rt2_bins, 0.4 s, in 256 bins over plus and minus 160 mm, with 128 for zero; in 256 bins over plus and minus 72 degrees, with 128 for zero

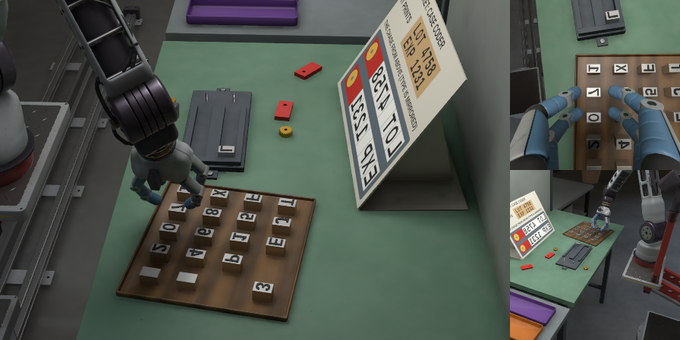R 668 -144 79, 6 42 -91, 99 -14 0, 38, tips 18 -27 146, 18 27 147, -18 28 146, -18 -27 146. Camera 857 -1201 927, -4 80 -60, 100 5 -1

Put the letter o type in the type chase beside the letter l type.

0 125 119 111 128 128 127 176 128 128 128 128 128 128 128 128 128 128 128 128
